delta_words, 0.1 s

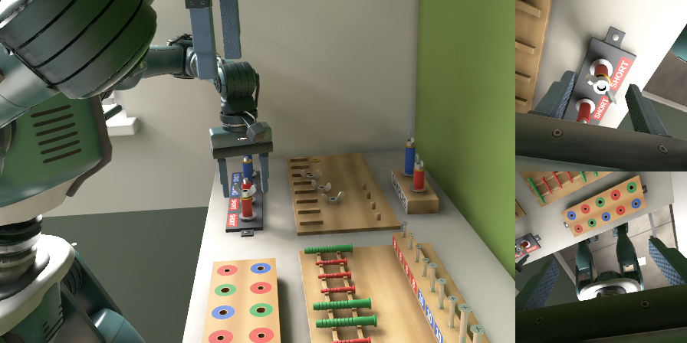R -50 104 650, 0 100 0, -18 0 -98, 110. L -53 408 987, 0 100 0, -99 0 -16, 64. Base. Camera 1333, -3 36 93, 100 7 0

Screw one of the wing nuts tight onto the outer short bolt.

R right 0 L right 0 ccw 1
